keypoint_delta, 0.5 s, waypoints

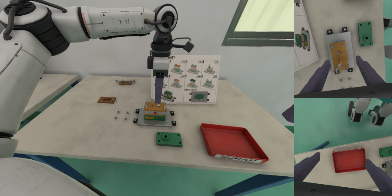R 370 156 112, -1 100 0, -92 -1 40, 128. L 48 257 351, 0 100 0, -8 0 -100, 74. Base. Head 24 38. Camera 429, 0 62 78, 100 0 0

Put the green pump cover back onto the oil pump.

R500500500 L539554411500501495501501504 E500500
